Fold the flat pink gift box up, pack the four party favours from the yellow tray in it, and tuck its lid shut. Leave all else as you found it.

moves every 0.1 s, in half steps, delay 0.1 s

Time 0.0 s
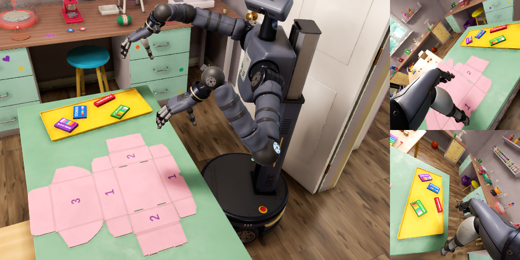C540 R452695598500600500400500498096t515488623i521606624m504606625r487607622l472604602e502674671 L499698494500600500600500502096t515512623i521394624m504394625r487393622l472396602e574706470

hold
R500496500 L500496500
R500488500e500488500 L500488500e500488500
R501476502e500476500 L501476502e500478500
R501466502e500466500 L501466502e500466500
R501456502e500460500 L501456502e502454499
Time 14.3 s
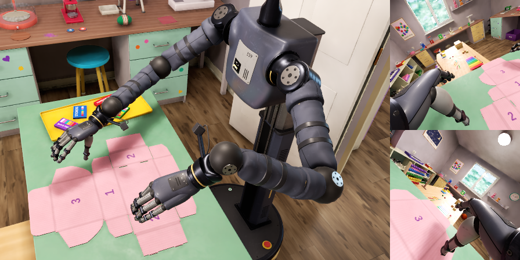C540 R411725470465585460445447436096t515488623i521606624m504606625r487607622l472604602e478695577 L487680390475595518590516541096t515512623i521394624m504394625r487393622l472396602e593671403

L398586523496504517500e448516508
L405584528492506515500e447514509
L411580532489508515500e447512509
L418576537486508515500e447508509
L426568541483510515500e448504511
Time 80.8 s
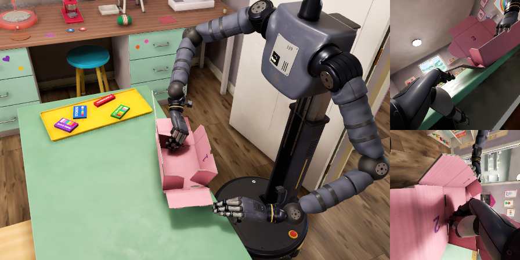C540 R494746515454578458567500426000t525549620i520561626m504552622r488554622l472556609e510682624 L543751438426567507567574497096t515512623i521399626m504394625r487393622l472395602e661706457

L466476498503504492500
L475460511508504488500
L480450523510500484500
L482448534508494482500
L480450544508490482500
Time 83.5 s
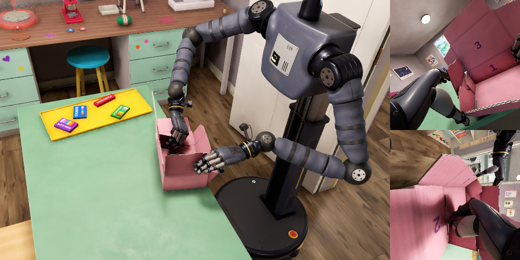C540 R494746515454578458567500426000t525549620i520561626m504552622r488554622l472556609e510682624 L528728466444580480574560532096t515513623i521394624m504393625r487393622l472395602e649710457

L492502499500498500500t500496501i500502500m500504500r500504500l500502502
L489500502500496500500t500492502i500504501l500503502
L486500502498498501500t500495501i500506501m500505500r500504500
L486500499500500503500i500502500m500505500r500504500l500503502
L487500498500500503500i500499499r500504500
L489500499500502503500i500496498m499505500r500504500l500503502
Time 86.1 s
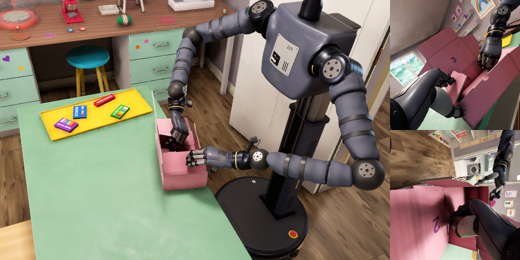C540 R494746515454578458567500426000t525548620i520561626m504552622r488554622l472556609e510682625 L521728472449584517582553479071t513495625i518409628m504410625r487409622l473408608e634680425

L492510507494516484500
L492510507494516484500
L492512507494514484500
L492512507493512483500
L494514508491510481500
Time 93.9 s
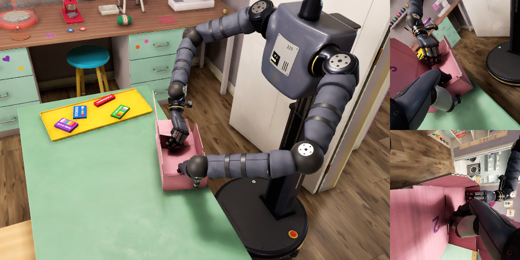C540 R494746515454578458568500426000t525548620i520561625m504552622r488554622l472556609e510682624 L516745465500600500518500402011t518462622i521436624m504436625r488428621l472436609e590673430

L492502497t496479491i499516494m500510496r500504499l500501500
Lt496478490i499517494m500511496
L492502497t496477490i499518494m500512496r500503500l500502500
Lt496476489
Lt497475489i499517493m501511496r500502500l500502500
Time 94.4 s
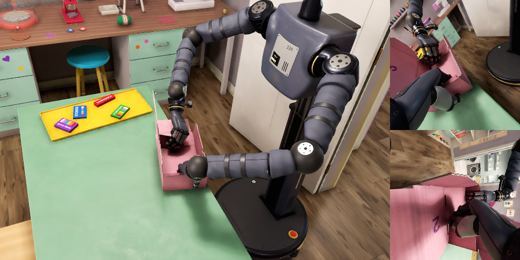C540 R494746515454578458568500426000t525548620i520561625m504552622r488554622l472556609e510682624 L516745464501600499518499402007t517460622i521439624m504438624r488433620l472437609e589672430

Lt497474487i499519492m501512495r500503500l500502500
Lt497473487
Lt498472486i500520492m501512495r500503500l501502500
Lt498472485i501520491r500503500l501503499
Lt498471484m500512494r500503500
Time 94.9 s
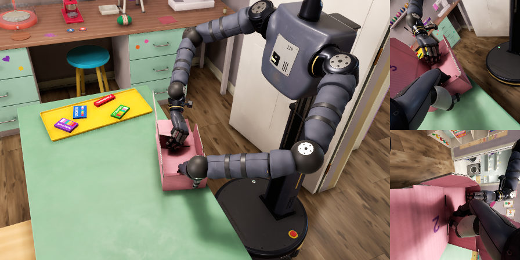C540 R494746515454578458568500426000t525548620i520561625m504552622r488554622l472556609e510682624 L516745464501600499518499402003t517459622i519441624m505440624r488437620l472439609e590672430

hold
Lt497469483i494518492r500503499
hold
hold
hold
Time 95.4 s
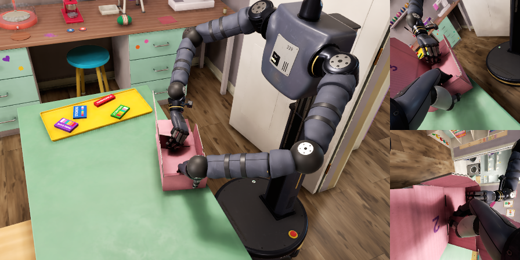C540 R494746515454578458568500426000t525548620i520561625m504552622r488554622l472556609e510682624 L516745464501600499518499402003t517460622i523442624m504441624r487440620l473441609e589672430

Li497519491r501503500
hold
hold
hold
Lt497469483r500504499
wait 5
Lt497470484r501505498l501501500
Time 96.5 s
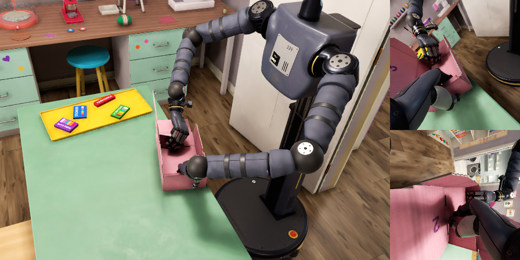C540 R494746515454578458568500426000t525548620i520561626m504552622r488554622l472556609e510682624 L516745464501600499518499402003t517460622i523442624m504441624r488441621l473441609e589672430

Rt496514493i500485495m500500501
R505526503t498505498i500494498m500500501
R505518503t500499500i500501500m500501500r500501500l500501500
R506512500t501498500i501502500m500502499r500502500l500502500
R504504502t501497500i501503500m500504499r500504500l500504500
Rt501496501i501505500m500505500r500505500l500505500
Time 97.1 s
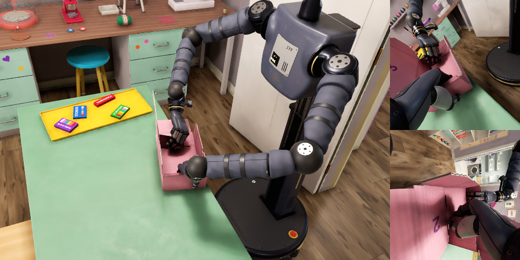C540 R494746515455579459568501427000t524547620i519562625m504554622r488555622l472557609e510682624 L516745464501600500518499402003t517460622i523442624m504441624r488441621l473441609e589672430

Rt496481503i501512500m500513502r500511500l500512500
R503504500t492467504i501521500m500520503r500521500l500519500
R501502502t490476504i501509501m500505503r500506500l500506500
R495492507t492481501i502512499m500507501r500508500l500508499
R488476511t497489500i502516498m500511500r500511499l500512499 Lt496471484i497520490
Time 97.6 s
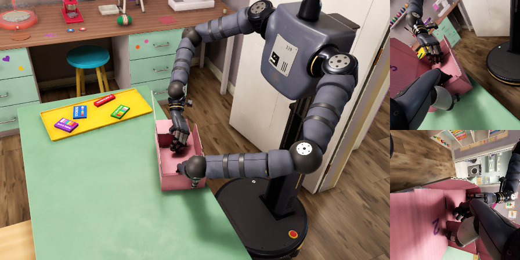C540 R495746515456579458569500427040t516519624i520577626m504569625r488571622l472572610e510682625 L515745464500600499518499402003t517460622i523442624m504441624r488441621l473440609e589672430

R480456517t500492500i501511499m500515500r500513500l501512500 L500502500
R480444523499504498500i499502500r500509500
R486448520500512494500i499495501l500503500 Lt498471485i501519491m502512494
R496462514502518490500l500502500e497476518
R507476508501526486500e499486511
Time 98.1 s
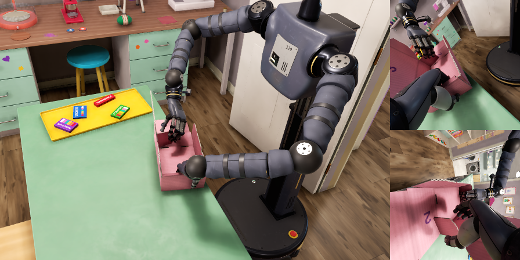C540 R491734520455581461564499424060t515509624i521585625m504584625r488584622l472585609e509676630 L515745465501600499518499402003t515460622i516442624m504441624r488441621l472440609e589672430

R514484504501530483500 Lm500510495r500506498l500502500
R517486504503532482500
R515484502504534483500
R515484502501534483500
R515484502501534483500
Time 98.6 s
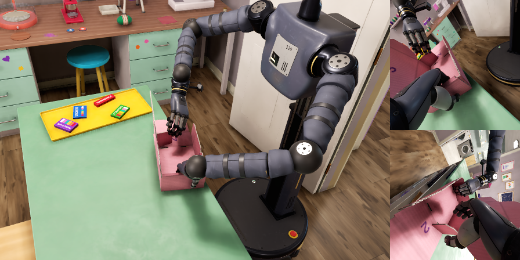C540 R495729522459588475539493408060t515509624i521584625m504584625r488584622l473586609e510676633 L515745465501600499518499402003t514460622i516442624m504441624r487441621l472441609e589672430

R515484502501534483500
R516482500501532483500 Lt500471485m501511495r501506497l500501499
R516482500503532482500
R516482500504532483500
R519484494502534485500
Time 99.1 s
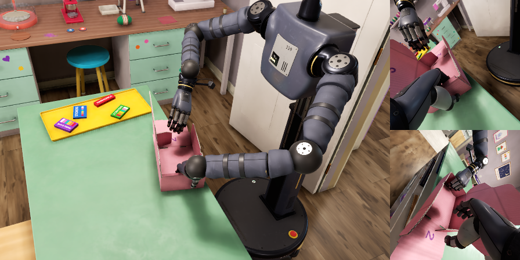C540 R499725523468594488508490401060t515509624i521584625m504584625r488584622l473586609e513681632 L515745464501600499518499402003t514460622i516442624m505441624r487441620l471441609e589672430

R523486490498534486500
R534490475494532490500
R544496462489532494500 Ll499502500
R550500451488534495500
R552500447487534498500
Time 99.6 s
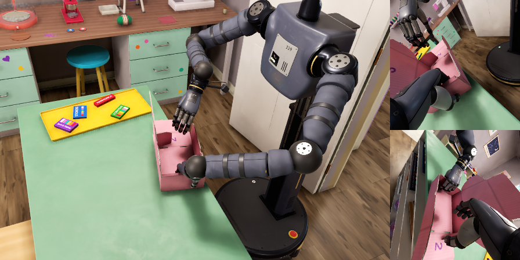C540 R508722517474596492477485404060t515509624i521584625m504584625r488584622l473586609e515690625 L515745464501600499518499402003t514460622i517442624m505441624r487441620l471441609e589672430

R552500447486534499500 Li503520491m500510495l500500501
R553500448485534498500e539554426
R552500447485534498500
R550500445487534498500
R551500442487532498500
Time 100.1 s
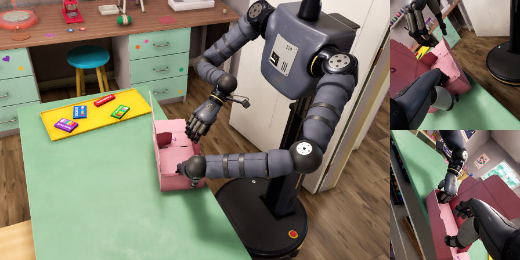C540 R522722502474596487447474419060t515509624i521584625m504584625r488584622l473586609e525705605 L515745464501600499518499402003t514460622i517442624m504441624r487441620l471441610e589672430

R548500442486532499500
R535506434487530501500e551522415
R522512428490528504500e544508416
R511518424491524505500e532496421
R503522428492518507500e513484430
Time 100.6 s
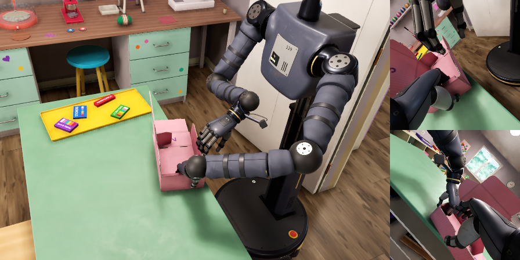C540 R531724484469594484427466440060t515509624i521584625m504584625r488584622l473586609e539713582 L515745464501600499518499402003t514460622i517442624m504441624r487441620l471441610e589672430

R498522449495512504500e495480451
R495518473e489484475 Lt501471485i503520490l499500499
R496512490e493492492
R499504498498500501500e497498500 Li500519491
Li494513494m501509496l502500500
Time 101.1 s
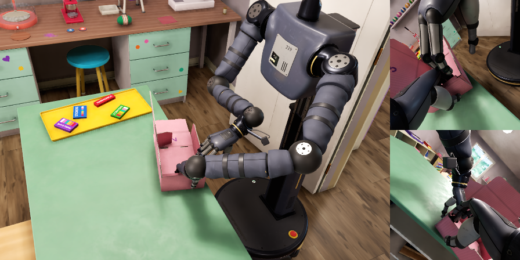C540 R531728475466593484424463447060t515509624i521584625m504584625r488584622l473586609e540709571 L515745464500600499518499402003t517461623i527443624m504442624r488442620l470441609e589672430

hold
Lt499473487i501517493l502501500
R498506494 Lt498481492i500512495m500507497r500505498l501502500
R496514490e492492491 Lt498485495i500509497m500505498r500504498
R498518491e486488493 Lt498488495i500507497m500504498r500503498l500501500
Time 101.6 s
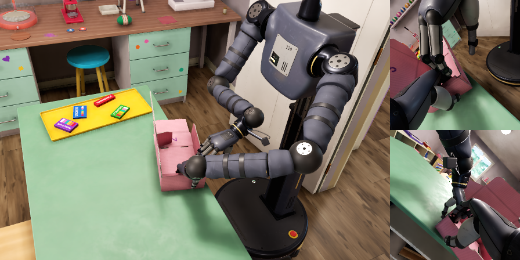C540 R531729474465592484424462447059t515509624i521584625m504583625r488584622l473586609e540709570 L515745464501600499518499402004t515461623i521442624m505441624r487441620l472441609e589672430

R496520498e486490499 Lt498489496i500506498m500503499r501503499l499500500
R495524504e487494503 Lt498491497i500505498r501502499
R495526504m500502500e487494503 Lt498492497i500505498m500503499r500501499
R494530505i500498500r500502499e488494505 Lt498493498i499504499r500501499l499500500
R491536505i500497501m499502501e488496505
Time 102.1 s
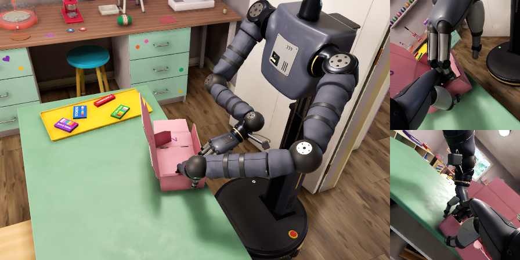C540 R531732473464591482425460448061t515509624i521587625m504584625r487583622l473586609e536707570 L515745464501600499518499402005t515461623i522441624m505441625r487441620l471441610e589672430

R491534505i500495501e493498504 Lt498492498i499505499r501500500l500501500
R488530505i500491501m500499500 Lm500504499l500502500
Ri500489501r500501500 Lt499492497
Ri500487501 Li500506498l500502499
Ri500486501r500501501 Lt499493498i500505499r499500500
Ri500484501 L497508500t500497499i500502499m500501499r499500500l500501500
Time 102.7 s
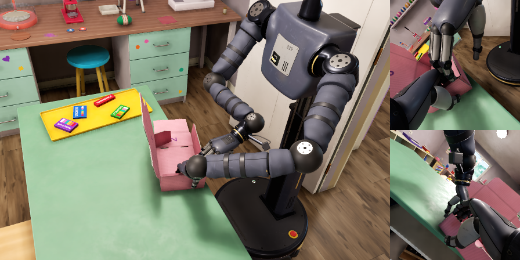C540 R532733474462590480426458448063t515509624i521591625m504584625r487584621l473586609e535706570 L515745464500600499518499402005t515462623i521442625m504441625r488440620l470442610e589672430

R490526504i499483501 L499512498t500501500i500499500m500499500r500499500l500499500
R490504501i499482501e492492494 L499512498t500502500i500497500m500497500r501498500l500497500
R492480497t500496500i499486501m500505500r500507500l500504499e476474481 Lt500503500i500496500m500496500r501496500l500496500
R493470501t500487500i499498502m500515500r500514499l500509497e474472486 Lt500504500i500495500m500495500r500495500l500495500
R499466511t500480499i499515501m500526500r500526499l500515495e482484497 L500500500t500512501i500488500m500490500r500488501l500488500
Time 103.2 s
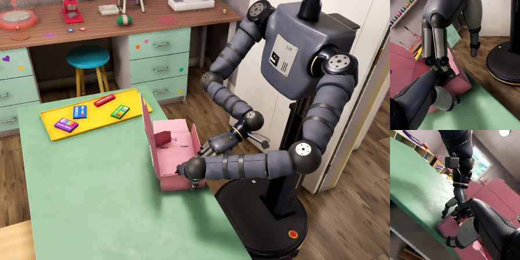C540 R531730473464592483425461447059t515507624i521579626m504584625r488586622l472588609e532703568 L515746464501600500518500402011t515464623i521438625m504438625r488437620l470438610e589673430

R502460530t500483499i500524499m500528498r500527497l500512495e484492512 L495490504503502503500t500512501r499491501l502489500
R500454545i500518496m499525496r500520496e479494524 L487482503507502505500i500494500r499495501l502491500
R494464563r500502500l500504498e476498542 L480478499508500503500t500505500
R491476577i500505499m500496501r500494502e473502561 L479480497508500501500
R488486590m500490503e474504573 L486486499506500500500
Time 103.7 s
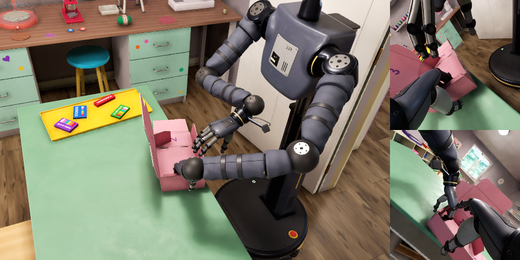C540 R531720485465592484424462447096t515488623i521604624m504618622r488613620l472603603e527701573 L512743464500600505518505402034t515477624i521428625m504429625r487428621l472426610e587673431

R487490597r500496501e473502582
R484492597500500497500m500495501e476498588
R477494592500502494500e478494591 L500500500
R463498585499504490500e481486597
R448500577498506483500e483478602
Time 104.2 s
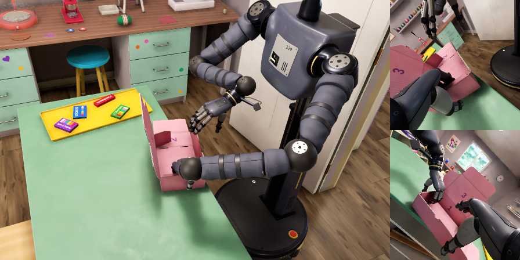C540 R526718510468593483423464448096t515488623i521606624m504607625r488607622l472604602e520701596 L511742464499600506518506402034t515478624i521428625m504429625r487428621l472426610e586672432

R437502574497508479500e486470605
R430502572497510476500e489462606
R432502568496510474500e493456602
R436502561495508476500
R450502549495506483500
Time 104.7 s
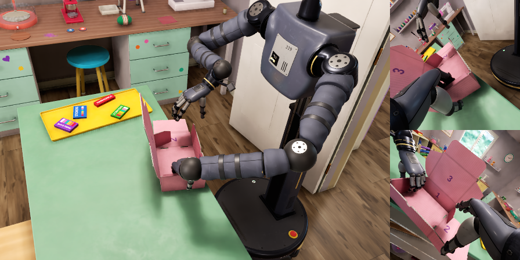C540 R509718529487597482413480455096t515488623i521606624m504607625r488607622l472604602e517692624 L511742464499600506518506402034t515478624i521428625m504429625r487428621l472426610e586672432

R465502533498504489500
R483500515
R495500504
R500500500500502500500
hold
